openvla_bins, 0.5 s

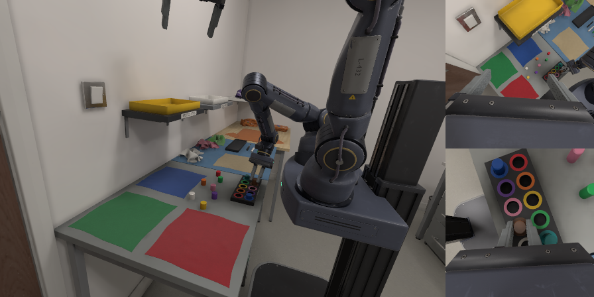R 157 149 1003, -35 93 -13, -83 -24 50, 24. L -86 -309 525, -33 60 73, 89 -7 46, 110. Base. Camera 480, 8 -95 -31

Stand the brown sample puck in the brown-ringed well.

128 134 130 128 126 127 43 128 128 128 128 128 128 255 128 128 128
